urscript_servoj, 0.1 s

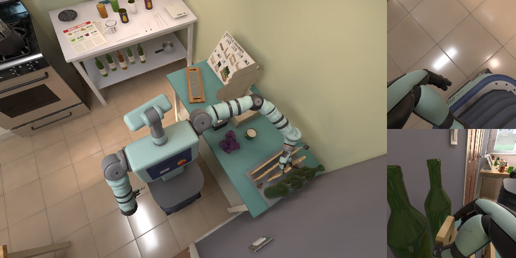R joints 142 117 74 68 -15 68 -41, -363 -578 1011, -70 -6 -71, -9 100 0, 30, tips 12 10 104, 13 69 106, 5 37 62. L joints -29 12 -4 64 63 -36 59, 32 267 468, 15 -77 -62, -1 -63 78, 81, tips 13 10 103, 18 -89 104, 3 -90 105. Torso joints 251. Base. Camera -309 46 2036, 36 -24 -90, -47 -88 4
servoj([2.4801, 2.0496, 1.2984, 1.1785, -0.2533, 1.1896, -0.7104]) # right
rq_move(160) # right
set_thumb([0.012, 0.010, 0.104]) # right
set_index([0.013, 0.069, 0.106]) # right
set_middle([0.005, 0.037, 0.062]) # right
servoj([-0.5093, 0.2163, -0.0664, 1.1112, 1.1049, -0.6202, 1.0374]) # left
rq_move(0) # left
set_thumb([0.013, 0.010, 0.103]) # left
set_index([0.018, -0.089, 0.104]) # left
set_middle([0.003, -0.090, 0.105]) # left
set_torso([0.251])
set_base([0.000, 0.000, 0.0000])

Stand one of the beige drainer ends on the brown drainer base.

servoj([2.4793, 2.0468, 1.2983, 1.1835, -0.2518, 1.1867, -0.7110]) # right
rq_move(211) # right
set_thumb([0.014, 0.031, 0.101]) # right
set_index([0.015, 0.048, 0.102]) # right
set_middle([0.005, 0.037, 0.059]) # right
set_middle([0.003, -0.089, 0.105]) # left
